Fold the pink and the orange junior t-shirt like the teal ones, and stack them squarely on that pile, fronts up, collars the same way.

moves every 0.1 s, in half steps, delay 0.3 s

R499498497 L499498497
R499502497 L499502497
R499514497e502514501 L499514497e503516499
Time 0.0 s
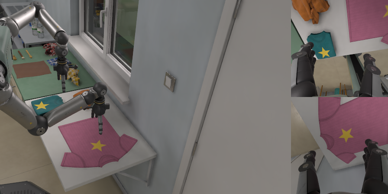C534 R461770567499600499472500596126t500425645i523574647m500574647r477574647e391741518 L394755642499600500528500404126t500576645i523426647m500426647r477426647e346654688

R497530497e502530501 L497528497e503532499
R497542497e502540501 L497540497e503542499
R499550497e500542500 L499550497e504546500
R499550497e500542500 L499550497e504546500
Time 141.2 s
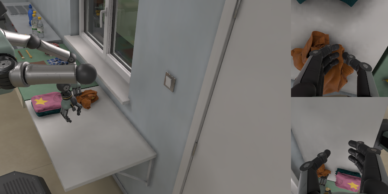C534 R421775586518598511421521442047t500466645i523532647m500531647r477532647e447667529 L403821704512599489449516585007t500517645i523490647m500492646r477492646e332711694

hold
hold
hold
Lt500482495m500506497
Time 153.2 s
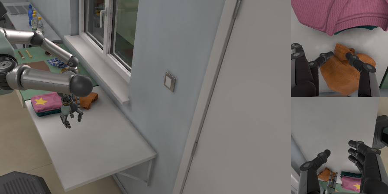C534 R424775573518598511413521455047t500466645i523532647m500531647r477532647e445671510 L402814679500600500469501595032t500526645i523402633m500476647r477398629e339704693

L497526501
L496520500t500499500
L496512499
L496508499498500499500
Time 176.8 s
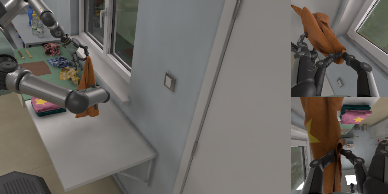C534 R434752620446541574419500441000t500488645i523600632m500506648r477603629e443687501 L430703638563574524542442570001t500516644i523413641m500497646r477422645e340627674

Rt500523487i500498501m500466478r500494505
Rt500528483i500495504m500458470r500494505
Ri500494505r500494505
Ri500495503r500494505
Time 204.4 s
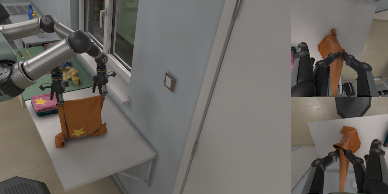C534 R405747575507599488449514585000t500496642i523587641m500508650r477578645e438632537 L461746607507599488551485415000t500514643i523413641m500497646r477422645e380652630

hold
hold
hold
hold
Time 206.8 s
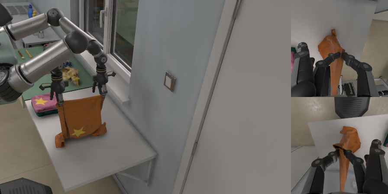C534 R405747575507599488449514585000t500496642i523587641m500508650r477578645e436632535 L461746608508599488551485415000t500514643i523413641m500497646r477422645e386646641

R474498535500490500500e485502535 L465498555500490500500 B503492476
R474500535502492501500e485502535 L465498553500492500500 B503492476
R475500533502492501500e485504535 L465498553502492501500 B503492476
R477498534500490500500 L465498555501490503500 B504492475
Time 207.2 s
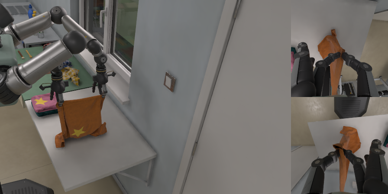C534 R405746575507599488449514585000t500496642i523587641m500508650r477578645e434632533 L460746608508599487551485415000t500514643i523413641m500497646r477422645e389644646

R477498534500490500500 L465498553499490502500 B504492475
R476498536500490500500 L465498553500490500500 B503492476
R477500534500490500500 L466498551500490500500 B503493477
R476498531500490500500 L464498551500492500500 B503493477
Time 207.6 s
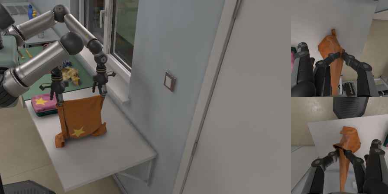C534 R405746575507599488449514585000t500496642i523587641m500508650r477578645e432632531 L461746607508599488551485415000t500514643i523413641m500497646r477422645e393642649

R476498530501492498500 L467498548500492500500 B503493478
R478498530503492499500 L470498547502492501500 B503493479
R479498528502492501500 L473498545502492501500 B503494479
R482500525500492500500 L474498542500492500500 B502494480
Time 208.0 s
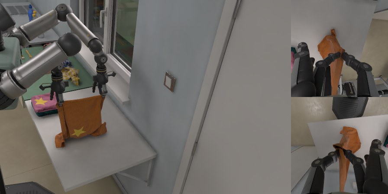C534 R405746575507599488449514585000t500496642i523587641m500508650r477578645e430633529 L460746607508599487550485415000t500514643i523413641m500497646r477422645e396642652

R482500525500492500500e482500525 L473500539500492500500 B502494481
R481498523500494500500e483498522 L474498535500494500500 B502495483
R482498519500494500500 L477496532500494500500 B502495484
R486498520502494501500 L480498531500494500500 B502495486
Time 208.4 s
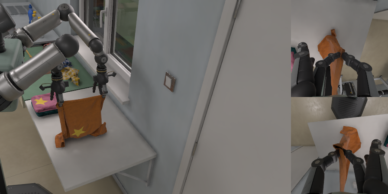C534 R405747575507599488450514585000t500496642i523587641m500508650r477578645e427634527 L461746607508599487550485415000t500514643i523413641m500497646r477422645e398642654

R487498517502494501500 L481500527502494501500e484496515 B502496487
R489500513500496500500 L483498522 B502497489
R490500511 L487496519500498500500 B502497490
R490498509500498500500 L487498517500496500500 B501497492
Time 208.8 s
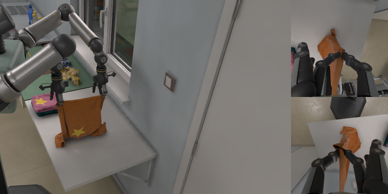C534 R405747575507599488450514585000t500496642i523587641m500508650r477578645e425634525 L461746607508599487550485415000t500514643i523413641m500497646r477422645e399642655

R492498505500496500500 L490498511 B501498494
R493498502 L493498506 B500499496
R496498500 L497498503
hold
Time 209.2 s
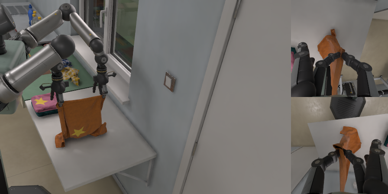C534 R405747574507599488450514586000t500496642i523587641m500508650r477578645e424634524 L461746607507599487550485415000t500514643i523413641m500497646r477422645e400641655

hold
hold
hold
hold
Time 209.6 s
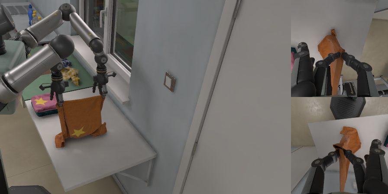C534 R405746574507599488450514585000t500496642i523587641m500508650r477578645e423634524 L461746607507599488550485414000t500514643i523413641m500497646r477422645e400642656

R501504492502500501500 L501502492
R505510487504500501500 L504510489e514518497
R509516480504500501500 L509516482e522532499
R513522475505500504500 L513522477500498500500e527538497
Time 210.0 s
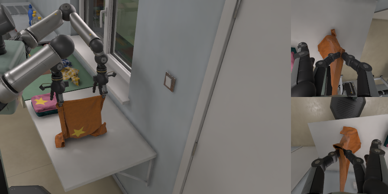C534 R405747574507599488450514585000t500496642i523587641m500508650r477578645e423634524 L461746607507599488550485415000t500514643i523413641m500497646r477422645e400641655

R516530469507498505500 L515530471e532540488
R520534463509498505500 L517536466e535536479
R519536460509500503500 L519536465
R519536460509500503500 L519536465
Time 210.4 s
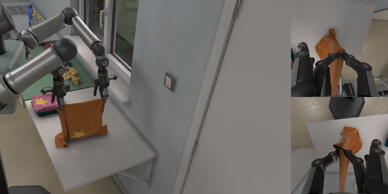C534 R408751571505600491449510586000t500496642i523587641m500508650r477578645e427636520 L463751603508599487550485415000t500514643i523413641m500497646r477422645e404647655

R518538462509500505500 L518538464500498500500
R518538464507500505500 L519538466
R518538464507498505500 L519538466
R519538466507498505500 L519536466
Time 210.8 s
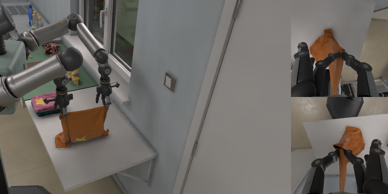C534 R413759563502600498449503586000t500496642i523587641m500508650r477578645e434641511 L468759596507599488551486415000t500514643i523413641m500497646r477422645e411653650

R519538465508500503500e523526455 L519538466503500499500
R518538464508500503500e520528456 L519538466
R518538464508500503500e519528454 L517538466
R519540465507500505500e517532453 L519540466
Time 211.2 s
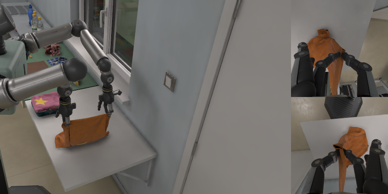C534 R417767557498600502448497585000t500496642i523587641m500508650r477578645e440648502 L472767590507599488551486415000t500514643i523413641m500497646r477422645e418659643

R519540466507500505500 L519540466501500498500
R518540468507500505500e517546442 L518540468
R519540466506500502500e517558436 L518540468503500497500
R517540466506500502500e513562435 L517538466
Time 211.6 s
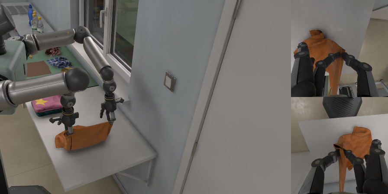C534 R422777548495600508448491585000t500496642i523587641m500508650r477578645e444653492 L477777582507599489551487415000t500514643i523413641m500497646r477422645e424665635

R517540466506500502500e508564433 L517538466
R519542466506500502500e503562435 L518540468503500499500
R518540468506500502500e498560437 L517540470503500497500
R518540468506500502500e495558438 L518540468
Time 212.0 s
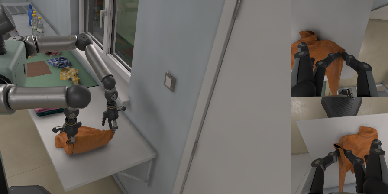C534 R426786542493599512449486585000t500496642i523587641m500508650r477578645e447665480 L481786575508599490551487415000t500514643i523413641m500497646r477422645e428671626

R516540468 L518540468
R518540468504500501500e488546451 L516540468503500499500
R520538469506500502500e485548450 L516538469503500497500
R519540466505500504500e482550451 L518540468503500497500
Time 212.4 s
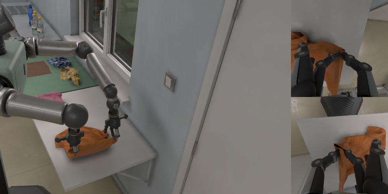C534 R430795534491598516449481584000t500496642i523587641m500508650r477578645e447678466 L485795568509599492551488415000t500514643i523413641m500497646r477422645e431679616

R516540468e484540462 L518540468e498558442
R518540468504500501500 L518540468503498497500e493564438
R518540468504500501500e485532471 L517540472e489562432
R517540470e481538470 L517538472503500497500e482562423
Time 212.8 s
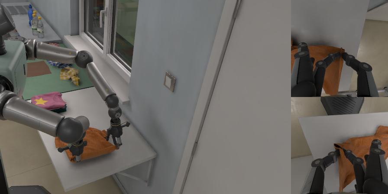C534 R435804527488598519449478583000t500496643i523587641m500508650r477578645e444687455 L490804561510599494550490414000t500514643i523413641m500497646r477422645e432688604

R514534473502500501500 L513534475e477560417
R510528478502500501500 L508530477503500499500e471554417
R507520486502500501500 L507520488e471544428
R503514491 L505510491e475534446
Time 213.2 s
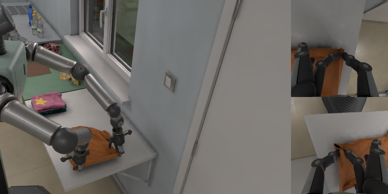C534 R439813521487597521450476583000t500496643i523587641m500508650r477578645e440695449 L494813554511599496551491414000t500514643i523413641m500497646r477422645e430700591

R502506494 L501500496e485520467
L496498500501500498500e492510486
Le498504495
hold
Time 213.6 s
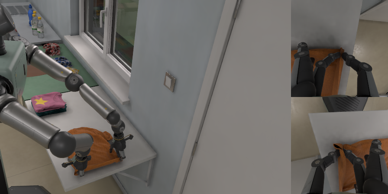C534 R441817517486597522450474583000t500496643i523587641m500508650r477578645e439698447 L496818551511599497551492414000t500514643i523413641m500497646r477422645e424709576

hold
hold
hold
hold
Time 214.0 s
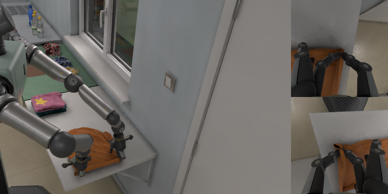C534 R441818517487597522450474583000t500496643i523587641m500508650r477578645e439698447 L496818550512599497551492414000t500514643i523413641m500497646r477422645e424710575

hold
hold
hold
hold
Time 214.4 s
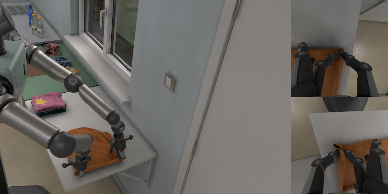C534 R441818517487597522450474583000t500496643i523587641m500508650r477578645e439698447 L496818550512599497551492414000t500514643i523413641m500497646r477422645e424710575

hold
hold
L492490505
L490480505498500499500
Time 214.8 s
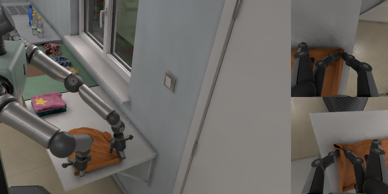C534 R441818517487597522450474583000t500496643i523587641m500508650r477578645e439698447 L496818550512599497551492414000t500514643i523413641m500497646r477422645e424710575

L490468505
L487460506496500499500
L485450505
L485442505494500498500
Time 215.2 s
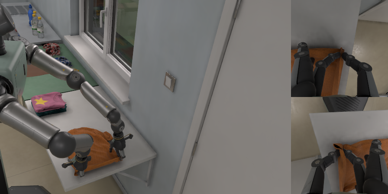C534 R441818517487597522450474583000t500496643i523587641m500508650r477578645e439698447 L496815551512599497551491414000t500514643i523413641m500497646r477422645e426707579

L486446503
L488456504496500500500
L490468503
R499498502 L494476504
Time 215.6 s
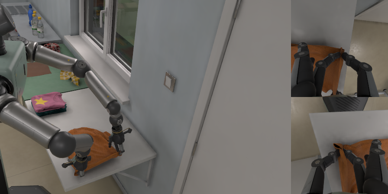C534 R441818517487597522450474583000t500496643i523587641m500508650r477578645e439698447 L494805551514599494551487415000t500514643i523413641m500497646r477422645e431697593

L495486502
R497498501 L497492501498502499500
hold
L497498503500500500500
